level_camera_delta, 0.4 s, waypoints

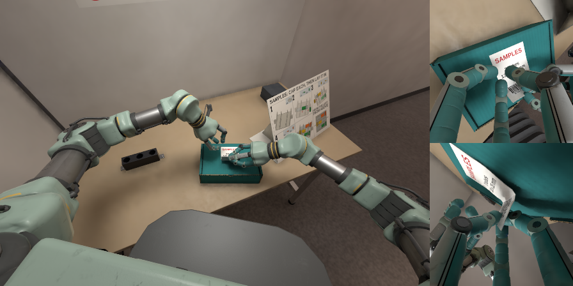R 66 553 388, -84 51 17, -13 12 -98, 0, tips 0 -8 146, 4 3 145, -7 5 145. L 16 532 451, 47 88 12, 85 -48 22, 12, tips 0 14 147, 12 -7 147, -12 -7 147. Base. Camera 665, 0 77 64, 100 0 0

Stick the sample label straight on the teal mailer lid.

R500500500t500510495i489494493m511493493 L524506499500500500501t500500500i500500500m500500500 B500500500
